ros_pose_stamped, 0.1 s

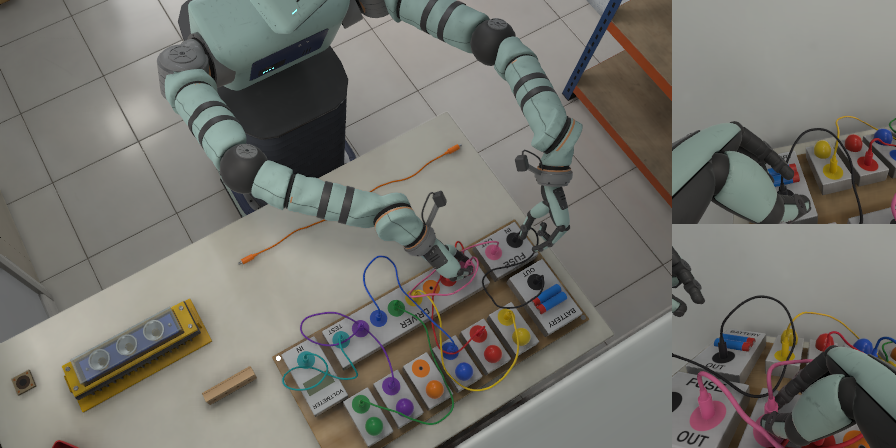R 770 73 909, 12 65 -75, 99 -16 1, 1, tips 13 29 105, 13 47 106, 6 38 53. L 808 175 987, 11 -62 -78, -98 -18 0, 10, tips 13 -23 105, 13 -55 106, 5 -36 63. Base. Camera 1042 -359 2180, -34 18 -92, 49 87 -1
right_pose: {position: {x: 0.7703, y: 0.0734, z: 0.9090}, orientation: {x: -0.712, y: -0.608, z: -0.271, w: 0.221}}
right_gripper: {position: 0.0014}
right_thumb: {thumb_x: 0.0129, thumb_y: 0.0286, thumb_z: 0.1047}
right_index: {index_x: 0.0134, index_y: 0.0473, index_z: 0.1056}
right_middle: {middle_x: 0.0055, middle_y: 0.0379, middle_z: 0.0528}
left_pose: {position: {x: 0.8076, y: 0.1754, z: 0.9873}, orientation: {x: 0.724, y: -0.604, z: 0.256, w: 0.215}}
left_gripper: {position: 0.0099}
left_thumb: {thumb_x: 0.0128, thumb_y: -0.0234, thumb_z: 0.1046}
left_index: {index_x: 0.0132, index_y: -0.0553, index_z: 0.1056}
left_middle: {middle_x: 0.0053, middle_y: -0.0363, middle_z: 0.0625}
base: {forward: 0.0000, left: 0.0000, turn_left: 0.000}

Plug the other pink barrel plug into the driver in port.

right_pose: {position: {x: 0.7704, y: 0.0722, z: 0.9033}, orientation: {x: -0.712, y: -0.608, z: -0.271, w: 0.222}}
right_gripper: {position: 0.0000}
right_thumb: {thumb_x: 0.0149, thumb_y: 0.0516, thumb_z: 0.0957}
right_index: {index_x: 0.0174, index_y: 0.0253, index_z: 0.0956}
right_middle: {middle_x: 0.0055, middle_y: 0.0380, middle_z: 0.0533}
left_pose: {position: {x: 0.8079, y: 0.1753, z: 0.9875}, orientation: {x: 0.724, y: -0.604, z: 0.256, w: 0.215}}
left_gripper: {position: 0.0094}
left_thumb: {thumb_x: 0.0129, thumb_y: -0.0234, thumb_z: 0.1049}
left_index: {index_x: 0.0132, index_y: -0.0556, index_z: 0.1057}
left_middle: {middle_x: 0.0053, middle_y: -0.0363, middle_z: 0.0626}
